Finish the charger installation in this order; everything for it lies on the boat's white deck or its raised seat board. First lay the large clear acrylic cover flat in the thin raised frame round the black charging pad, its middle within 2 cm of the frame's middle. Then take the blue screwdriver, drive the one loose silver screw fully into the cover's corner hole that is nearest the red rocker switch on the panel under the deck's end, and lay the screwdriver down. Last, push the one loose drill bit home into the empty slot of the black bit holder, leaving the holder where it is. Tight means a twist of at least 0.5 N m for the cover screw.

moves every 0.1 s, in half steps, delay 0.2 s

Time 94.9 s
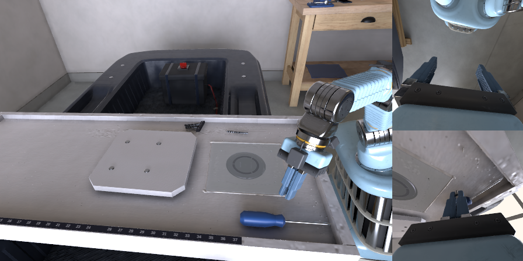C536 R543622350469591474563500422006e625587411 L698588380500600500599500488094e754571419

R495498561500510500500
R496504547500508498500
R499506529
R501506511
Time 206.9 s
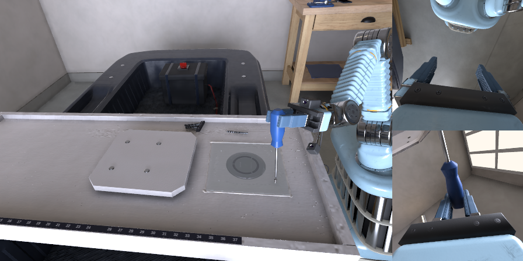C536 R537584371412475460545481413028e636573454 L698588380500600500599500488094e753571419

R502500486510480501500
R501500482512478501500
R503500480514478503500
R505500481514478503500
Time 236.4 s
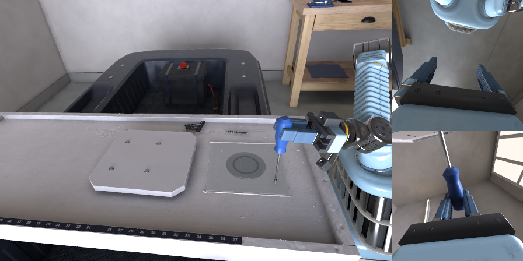C536 R539586364403480483517499401029e629576443 L698588380500600500599500488094e753571419

R505500497502452499500
R505500497502454499500
R505500497500454500500
R505500497500454500500
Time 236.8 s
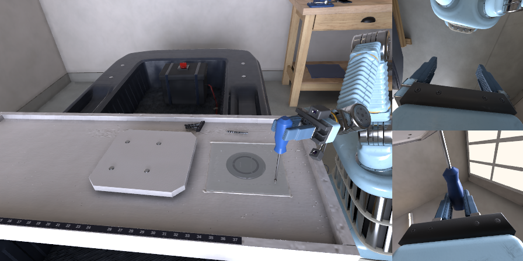C536 R539586363414480453548500412029e633574453 L698588380500600500599500488094e753571419

R505500497502454499500
R505500497502454499500
R507500498502452500500
R507500498502452500500
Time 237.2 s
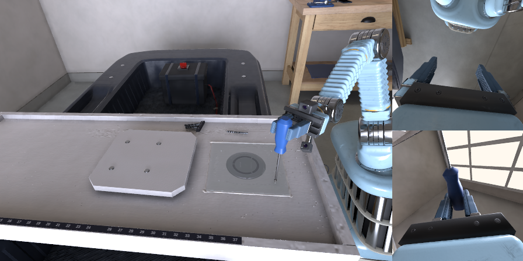C536 R539586362433480429573499431029e634575458 L698588380500600500599500488094e753571419

R507500498502452500500
R507500498502454500500
R509498498502452500500
R509498498501452502500
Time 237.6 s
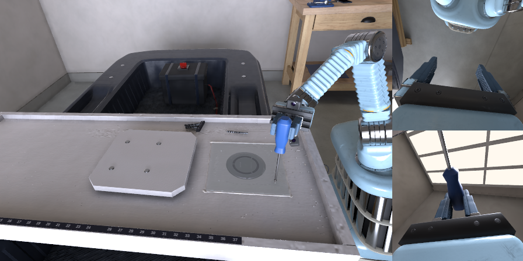C536 R540586361459480411591499458029e630576455 L698588380500600500599500488094e753571419

R509498498501452502500
R509498498501454502500
R506498500500456502500e444536434
R506498501500460502500
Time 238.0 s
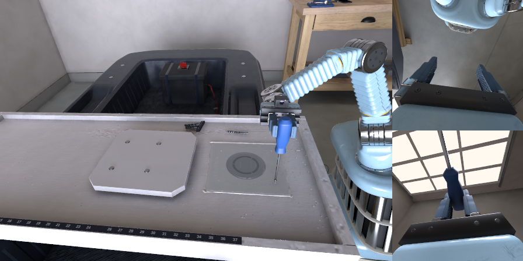C536 R541586361489480403599499489028e622579441 L698588380500600500599500488094e753571419

R505498503500468502500
R506498501500482502500
hold
hold
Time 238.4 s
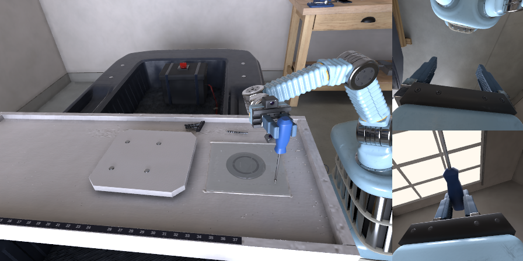C536 R542586361510480403599499511028e614585433 L698588380500600500599500488094e754571419

R502502500501508502500
R500504500502518500500
R498506500502530500500
R496510499504538501500
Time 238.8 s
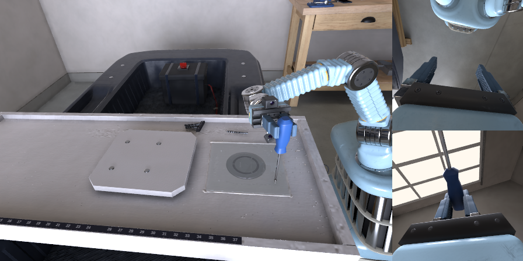C536 R542586361505480402600500505028e616584435 L698588380500600500599500488094e753571419

R494510500504542499500
R493510502504544499500
R493510502504544499500
R495510503504544499500
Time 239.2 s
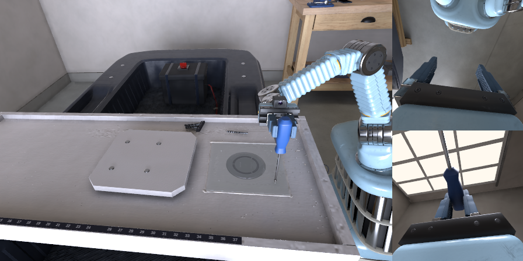C536 R541586361479479404598500478029e625578446 L698588380500600500599500488094e753571419

R495512505504546499500
R495512505504546499500
R495512505505546497500
R495512505505546497500
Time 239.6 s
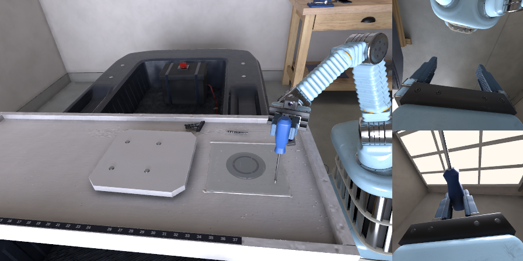C536 R540586361452479415587500451029e631575455 L698588380500600500599500488094e753571419

R497512503505546497500
R497512505505544497500
R497512505503546497500
R494512507503546497500
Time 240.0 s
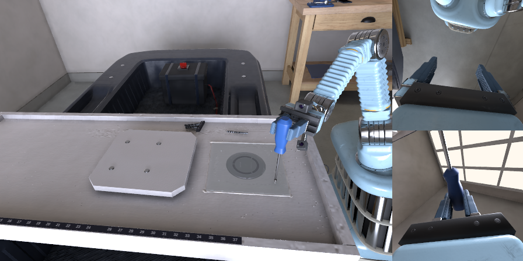C536 R539586362429480432569501428029e634574457 L698588380500600500599500488094e753571419

R496512507503546497500
R496512507501546496500
R496510507500546498500
R497510505500546498500
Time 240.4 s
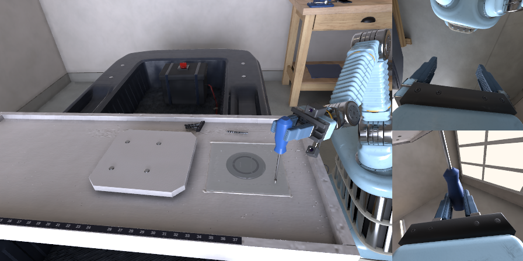C536 R539586363412480456545500411029e633574452 L698588380500600500599500488094e753571419

R498510508500546498500
R498510508500548498500
R500510508500548498500
R500510506502546499500
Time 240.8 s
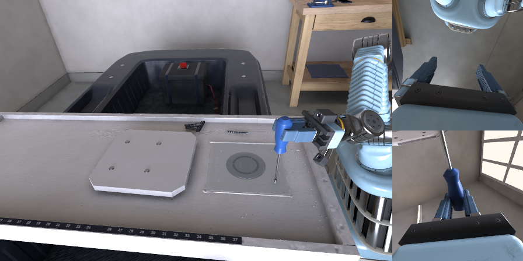C536 R538586364403480484516500401029e629576442 L698588380500600500599500488094e753571419

R500508506500546498500
R500508506500548498500
R502508507500548500500
R504508507500546500500
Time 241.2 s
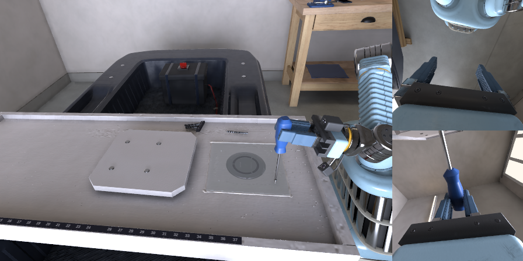C536 R538586364403481513486501401029e625580429 L698588380500600500599500488094e753571419

R504508507500546500500
R503508505500546500500
R503508505500540498500
R505508505500532498500
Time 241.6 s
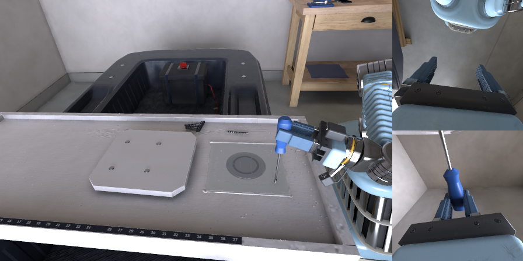C536 R539586365411480541458501409029e622587414 L698588380500600500599500488094e753571419

hold
R504508501500510498500
hold
R502508500500504498500
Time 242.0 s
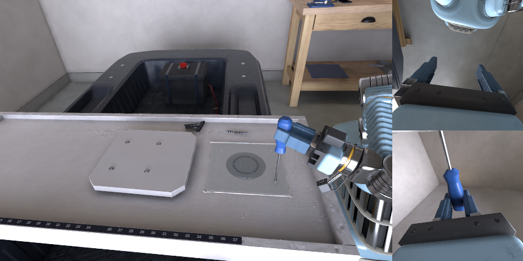C536 R539586366417480552446500416029e620591408 L698588380500600500599500488094e753571419

hold
hold
R502506500500494498500
R500504500499484498500
R500502500499472498500
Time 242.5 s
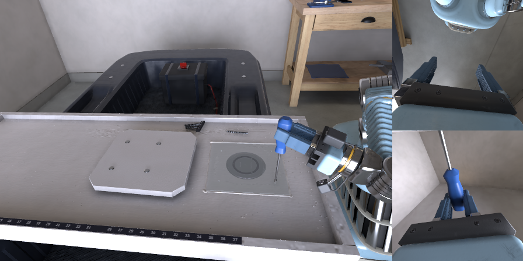C536 R539586366417479552446501416029e621590408 L698588380500600500599500488094e753571419

R500500498499462498500
R500498498500458498500
R500498498500456498500
R500498498500456498500
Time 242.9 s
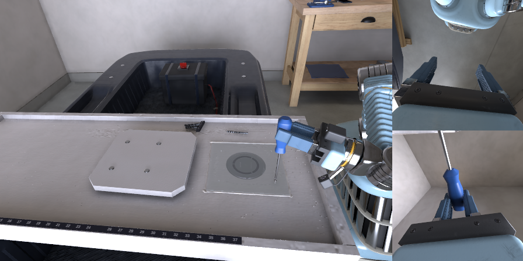C536 R539586365408480533467500406029e623583421 L698588380500600500599500488094e753571419

R503498497500454498500
R503500497500454500500
R503500497500454500500
R500500498500454498500
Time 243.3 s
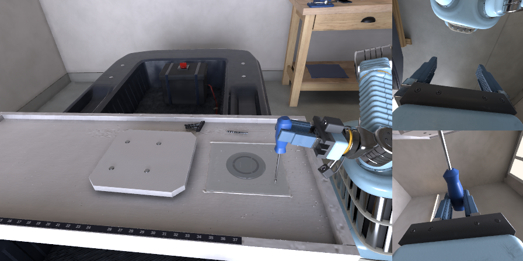C536 R539586364402480502498500400029e627577436 L698588380500600500599500488094e753571419

R501500496502454499500
R503500497502454499500
R503500495502454499500
R503500497502454499500
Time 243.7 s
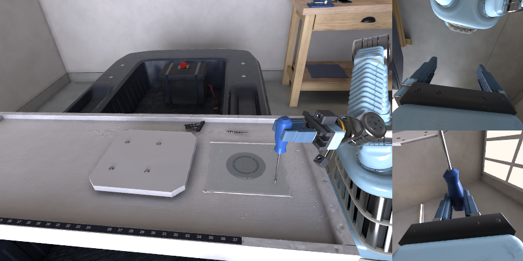C536 R539586363406480472529499404029e631575448 L698588380500600500599500488094e753571419

R505500497502452499500
R505500497502452499500
R505500497502452500500
R505500497502454500500
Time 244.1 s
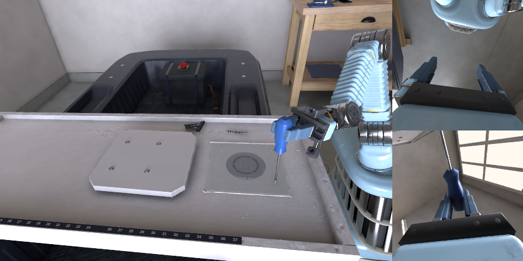C536 R539586362420480444558499418029e634574456 L698588380500600500599500488094e753571419

R507498498502454500500
R507498498502452500500
R507498496502452500500
R507498496502452500500
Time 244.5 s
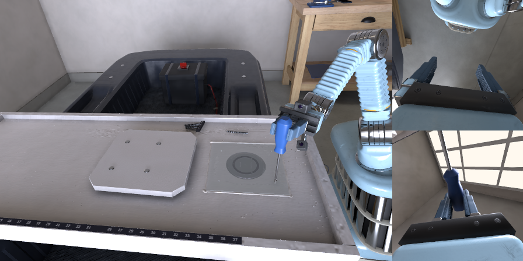C536 R540586362441480422580499440028e632575457 L698588380500600500599500488094e753571419

R509498496501452502500
R509498498501452502500
R509498498501452502500
R509498498501452502500
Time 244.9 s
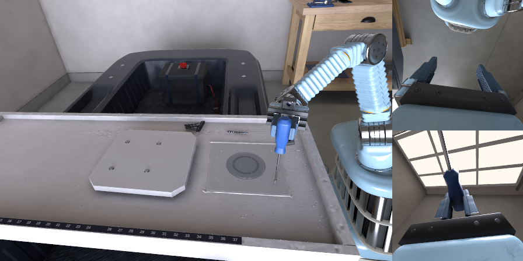C536 R540586361469480407595499469028e627577449 L698588380500600500599500488094e753571419

R509498498500454502500
R508498500500460502500
R506498500499468504500
R506498500499480504500
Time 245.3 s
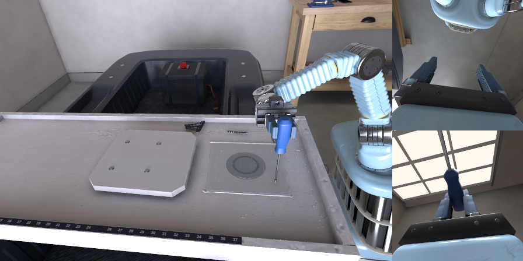C536 R541586361500480402600498500028e617583435 L698588380500600500599500488094e753571419

hold
hold
R502500499501506502500
R500502498501516502500
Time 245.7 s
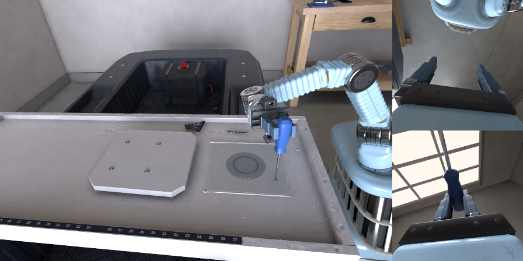C536 R542586361510480403599499511028e614586432 L698588380500600500599500488094e753571419

R500506498503528503500
R498508500504538501500
R496508501504542501500
R496508501504542499500
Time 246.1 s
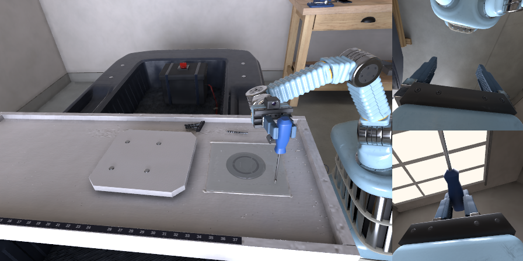C536 R541586361496480402600500496028e621580439 L698588380500600500599500488094e753571419

R495508503504542499500
R495508503504544499500
R495510503504544499500
R497510503504544499500
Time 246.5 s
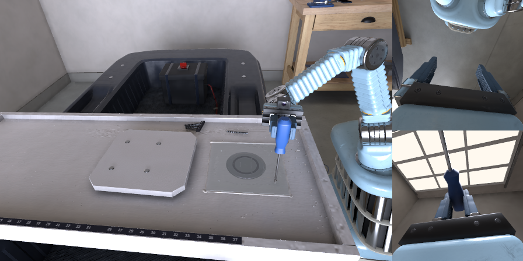C536 R540586361468480407595500467028e628576452 L698588380500600500599500488094e753571419

R497510503504544499500
R495510503504546499500
R495510503505546497500
R495510505505546497500
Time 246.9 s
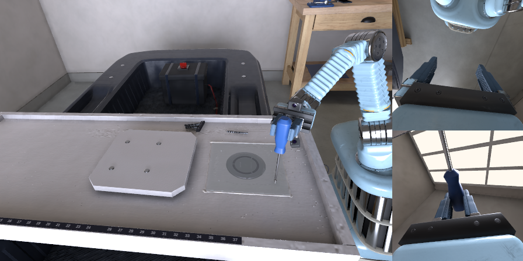C536 R540586362443480421581500441029e632575458 L698588380500600500599500488094e753571419

R497510505502544499500
R497510505502546499500
R495510505502546499500
R494510507502546499500
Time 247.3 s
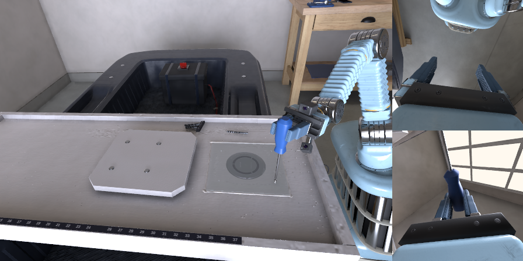C536 R539587362422480440561500421029e634574455 L698588380500600500599500488094e753571419

R494508507500548498500
R496508507500548498500
R498508508500548498500
R498508508500548500500
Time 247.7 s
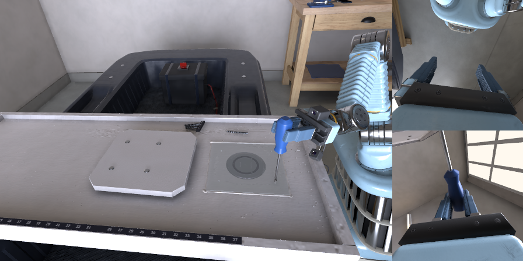C536 R539587363408481466535501406029e631575448 L698588380500600500599500488094e753571419

R498508508502546500500
R498508508500546498500
R500506508500548498500
R502506507500548500500
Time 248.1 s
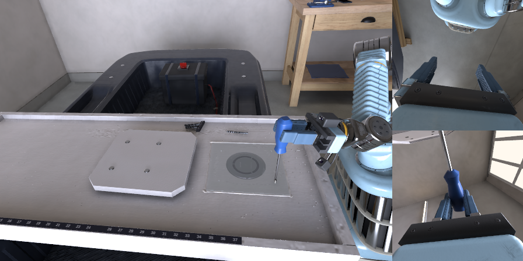C536 R539587364402480494506501400029e627577436 L698588380500600500599500488094e753571419

R502506507502548500500
R502506507500546500500
R504506507500548500500
R504506507500546500500
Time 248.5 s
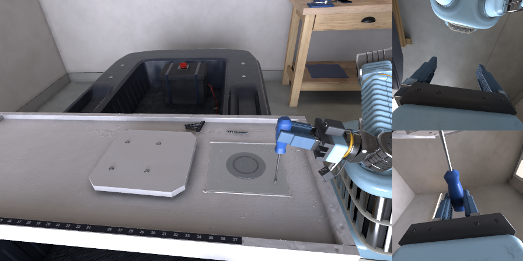C536 R539587365405481524476501403029e624582422 L698588380500600500599500488094e753571419

R505506505500540500500
R505506505500532500500
R505506503500520500500
R503506503500510498500
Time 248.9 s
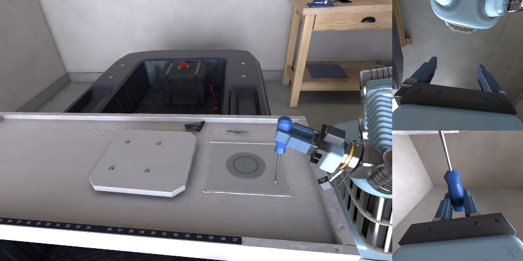C536 R539587366415480548451501413029e622590409 L698588380500600500599500488094e753571419

hold
hold
hold
R502504500500496498500
R502502500500486500500
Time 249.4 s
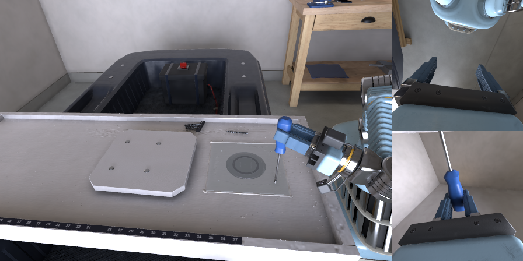C536 R539587366417480552446500416029e621591407 L698588380500600500599500488094e753571419

R502500500500472500500
R500500498500462500500
R500500498500458498500
R500500498500456498500
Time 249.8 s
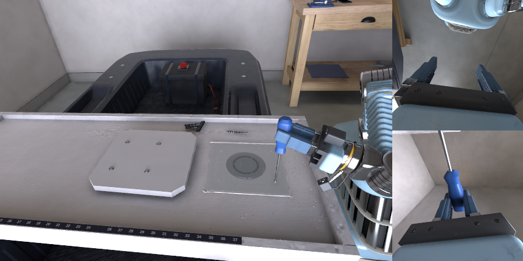C536 R539587365410480539460500408029e623585417 L698588380500600500599500488094e753571419

R500500498500456498500
R501500496500456498500
R501500496502456499500
R501500496502454499500
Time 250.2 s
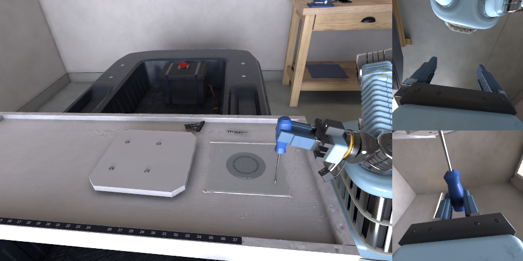C536 R539587365403480510490499401029e626578432 L698588380500600500599500488094e753571419

R503500497500454498500
R503500497500454498500
R503500495502452499500
R503500497502452499500
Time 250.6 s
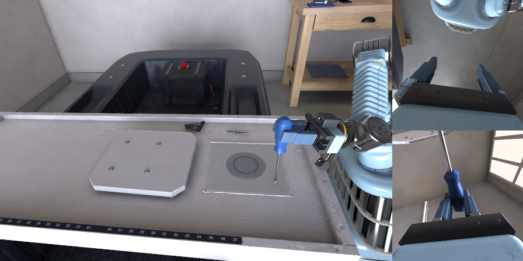C536 R539587364404480480521499402029e630575445 L698588380500600500599500488094e753571419

R505500497502452499500
R505500497502454499500
R505500497502454499500
R505498497502452500500
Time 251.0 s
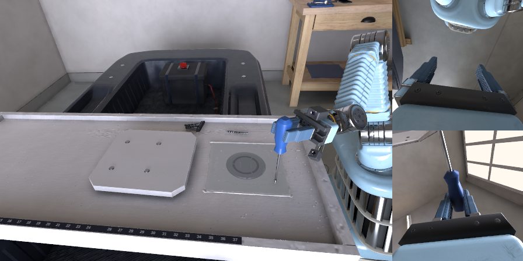C536 R539587363416480450551499414028e633574455 L698588380500600500599500488094e753571419

R505498497502452500500
R505498497502454500500
R507498498502454500500
R507498496501452502500
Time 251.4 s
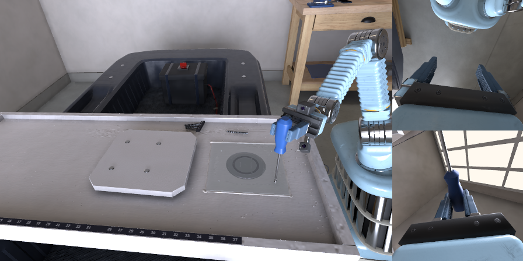C536 R539587362435480426575499434028e632575458 L698588380500600500599500488094e753571419

R507498496501452502500
R509498496501452502500
R509498498501452502500
R509498498501452502500
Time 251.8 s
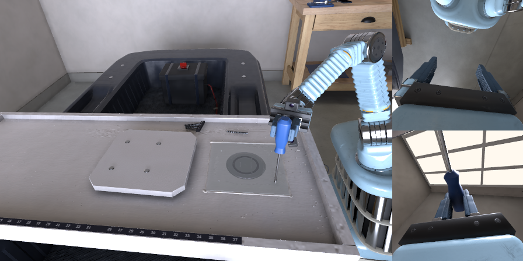C536 R540587361462480410592499461028e628576452 L698588380500600500599500488094e753571419

R509496498501452502500
R509496498501454502500
R508496500500460502500e447540441
R506496500500468502500
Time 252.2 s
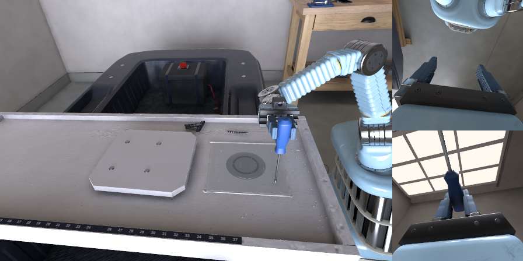C536 R541587361493481402600499493028e620581437 L698588380500600500599500488094e753571419

R506496501500482502500
hold
hold
R504496499500498502500
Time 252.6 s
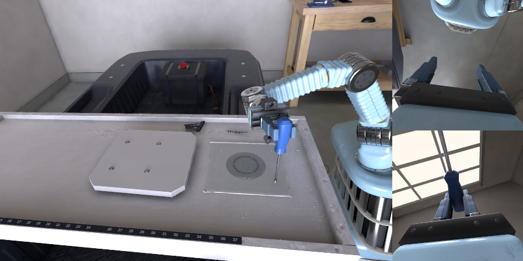C536 R542587361510480402599499510028e614586432 L698588380500600500599500488094e754571419

hold
R502496500
hold
R502498500500504500500
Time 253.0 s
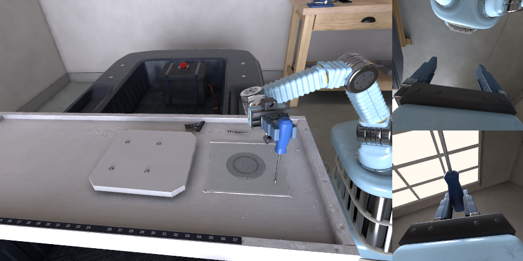C536 R542587361511481403599499511028e614586432 L698588380500600500599500488094e753571419

R500502500500512502500
R500504500501524502500
R496508501502534500500
R493510502502540499500
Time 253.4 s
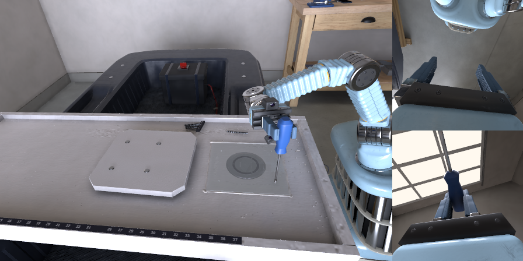C536 R542587361503480402600500503028e617583435 L698588380500600500599500488094e753571419

R493510502504544499500
R495510503504546499500
R495510505504546499500
R494510507504546499500
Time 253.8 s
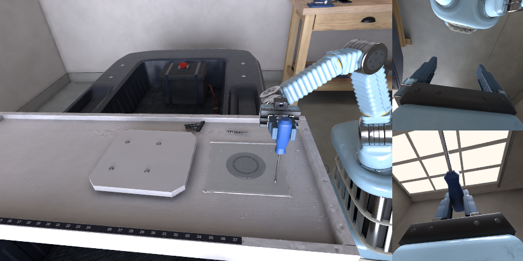C536 R541587361476480405597500475028e626577447 L698588380500600500599500488094e753571419

R492512506505546497500
R494512507505546497500
R495512505505546497500
R495512505505546497500
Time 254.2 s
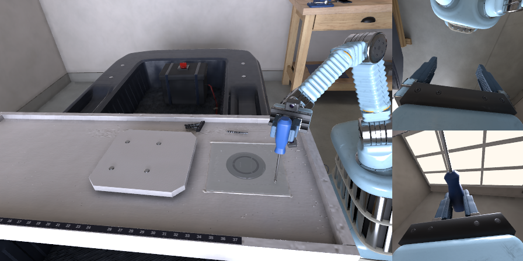C536 R540587361449480417585500447029e631576457 L698588380500600500599500488094e753571419

R497512505503546497500
R496512507502544499500
R496512507503544497500
R494512507503546497500
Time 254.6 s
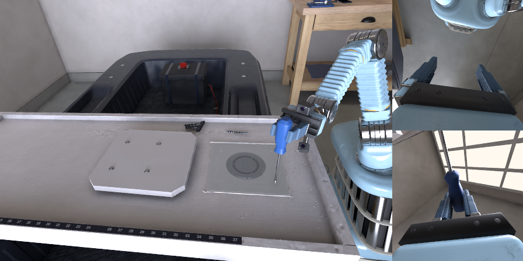C536 R539587362427480435566501425029e633575457 L698588380500600500599500488094e753571419

R496512507501546496500
R496510507500548498500
R496510507500546498500
R496510507500546498500
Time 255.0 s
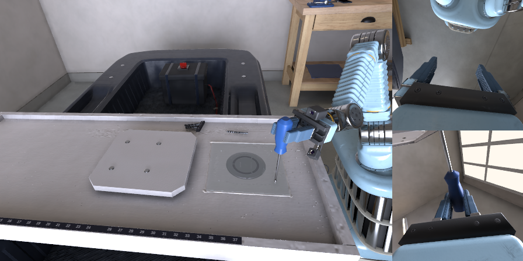C536 R539587363411481459541501409029e632575451 L698588380500600500599500488094e753571419

R498510510500546498500
R500510508500548498500
R500508508500548498500
R500508506502548500500
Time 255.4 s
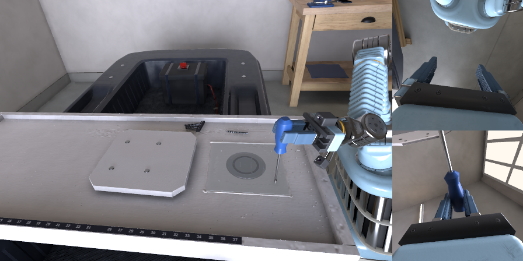C536 R539587364403481487513500401029e628576440 L698588380500600500599500488094e753571419

R500508508500546500500
R500508508500546500500
R502508509500546498500
R502508509500548498500
